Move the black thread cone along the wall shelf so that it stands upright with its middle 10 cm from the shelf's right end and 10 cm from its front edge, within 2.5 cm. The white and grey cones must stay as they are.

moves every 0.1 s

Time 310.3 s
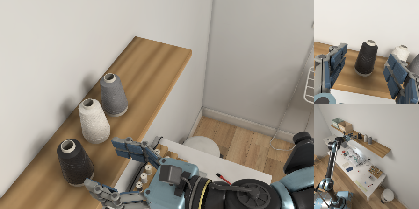C548 R474624320410514541541500591082

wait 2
R501499497
hold
R500499497
hold
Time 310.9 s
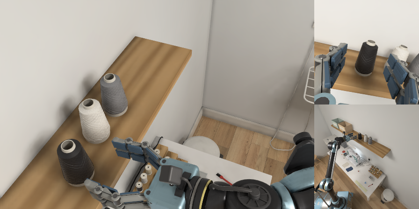C548 R474624320410514541541500591082

hold
R494503503
R486507509
R478515515500502500500
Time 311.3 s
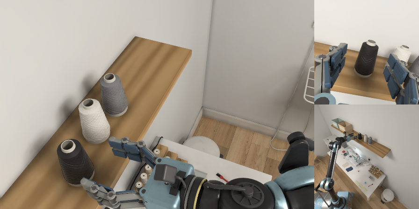C548 R471626322410514541541500591082

R475520516500503501500
R472519515
R473512515501501500500
R473505513
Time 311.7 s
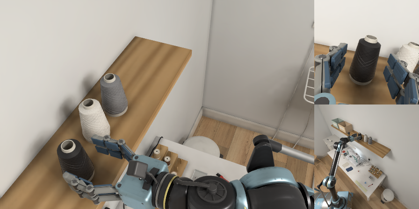C548 R460633329411513543544500590082

R476501511500501500500
R480500509
R485499506
R492499502
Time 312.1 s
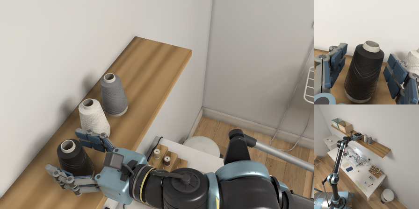C548 R451634333411514544545500589082

hold
hold
R500499498
R500499498500500500460
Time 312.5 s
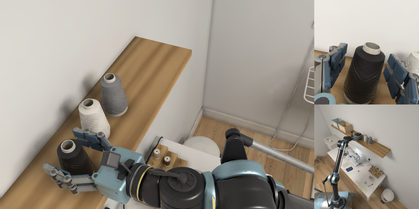C548 R450633334411513544545500589082

R500499498500500500460
R501499498500500500462
hold
hold
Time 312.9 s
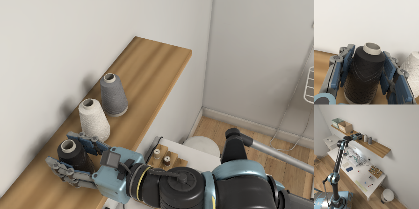C548 R450633334411513544545500589054

R500496498
R501493498
R503492497
R506491496
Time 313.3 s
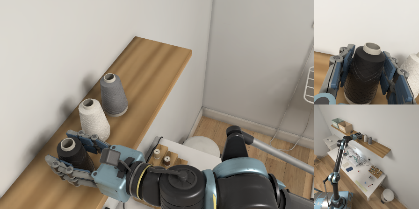C548 R451632333411514544545500589054

R509491494
R510493493
R507495495
hold
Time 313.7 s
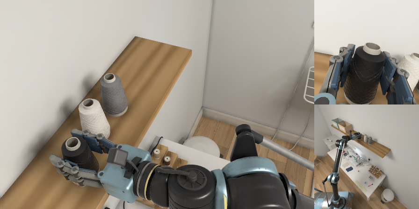C548 R454629332411513544545500590054

hold
hold
R509499498500501499500
R519499499
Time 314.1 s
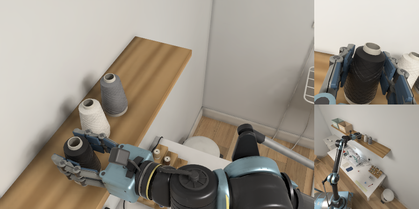C548 R456629332412514545545500589054

R531499502
R537500509
R543498518500501499500
R543498527500502499500
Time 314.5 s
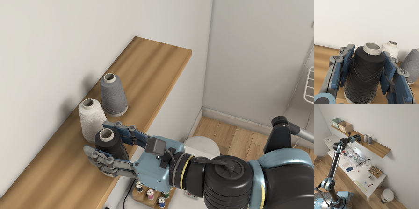C548 R471629338412514546546500589054

R541499534500503499500
R538499539500503500500
R534499544500504500500
R531498546500504500500
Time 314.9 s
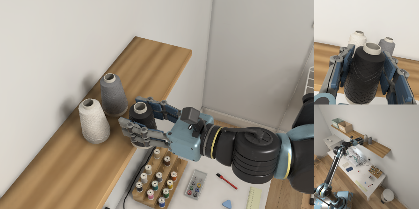C548 R486629356414514549549500587054

R527499547500504499500
R524499549500504500500
R520499550500504500500
R517498551500504500500
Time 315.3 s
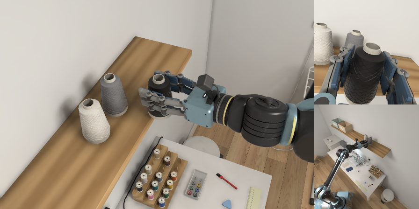C548 R495629377416514553553500585054

R512498551500504500500
R507499552501504500500
R502499549501504500500
R497499546500503500500
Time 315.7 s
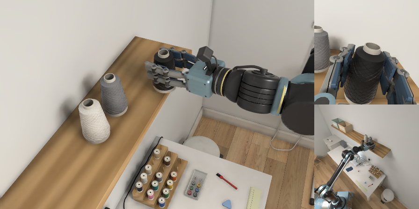C548 R497629399419515556557500582054

R493499542500503500500
R490500539
R488501533
R486502530501502501500
